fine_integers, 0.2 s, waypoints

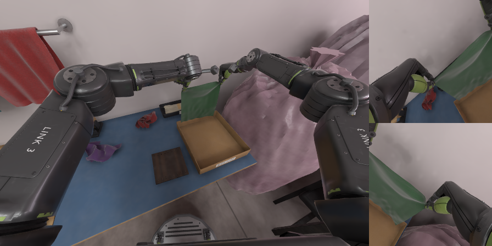R 746 -245 1080, 24 9 -97, 85 45 25, 0, tips 16 41 126, 16 52 126, 7 45 63, -10 43 56, -22 41 51. L 671 -31 1088, 24 8 -97, -96 -15 -25, 0, tips 14 -42 124, 18 -51 126, 6 -45 63, -10 -43 56, -22 -42 51. Base. Head -3 46. Camera 107 -6 1423, 69 -3 -72, -5 -100 0
74624,-24506,108013,15336,25407,2982,0,1645,4131,12593,1643,5225,12584,660,4495,6291,-995,4308,5593,-2162,4148,5118,67148,-3103,108803,-22203,18861,-1915,0,1410,-4155,12424,1797,-5088,12556,608,-4476,6299,-983,-4283,5560,-2185,-4185,5084,0,0,0,-505,8044

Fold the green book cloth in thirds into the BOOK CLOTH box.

74761,-24438,106352,15338,25377,2992,0,1781,6656,11608,2145,2752,11513,662,4497,6282,-1008,4337,5571,-2123,4145,5118,67207,-3129,107181,-22206,18843,-1949,23,1715,-6216,11552,2014,-3033,11591,608,-4478,6290,-1008,-4280,5555,-2141,-4163,5135,-8,19,0,-515,8043
